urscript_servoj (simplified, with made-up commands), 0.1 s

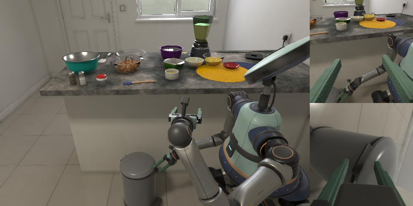R joints -4 12 -9 84 14 -28 -93, 495 -234 367, 76 12 -64, 63 10 77, 49. L joints 75 36 -24 91 -46 88 -27, 377 95 1015, -24 -94 -22, -97 23 8, 80. Torso joints 52. Camera 499 793 1434, 0 -88 -48, -100 0 -1
right: servoj([-0.0735, 0.2171, -0.1527, 1.4721, 0.2504, -0.4949, -1.6246])
right: rq_move(97)
left: servoj([1.3088, 0.6204, -0.4168, 1.5965, -0.8021, 1.5354, -0.4653])
left: rq_move(0)
set_torso([0.052])

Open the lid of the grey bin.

right: servoj([-0.0345, 0.2142, -0.1562, 1.4488, 0.2626, -0.5108, -1.6150])
